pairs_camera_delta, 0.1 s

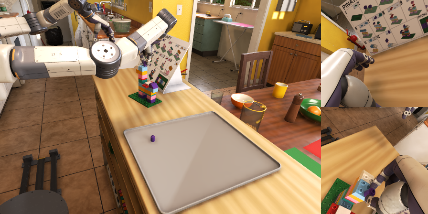R -73 -217 970, -6 86 50, -69 -40 61, 4, tips 15 34 124, 16 60 125, 7 45 63, -10 43 56, -22 42 51. L -301 -348 1076, -4 87 50, -69 33 -64, 96, tips 15 12 123, 21 -106 124, 4 -106 125, -13 -107 122, -28 -104 102. Camera 495, 4 -87 -50

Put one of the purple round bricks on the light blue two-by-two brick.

R: position x=+1 y=+1 z=-1 grip=-4 thumb thumb_x=+1 thumb_y=+7 thumb_z=-2 index index_x=+1 index_y=-7 index_z=-3 middle middle_x=+0 middle_y=+0 middle_z=+0 ring ring_x=+0 ring_y=+0 ring_z=+0 little little_x=+0 little_y=+0 little_z=+0 | L: position x=+0 y=+0 z=+0
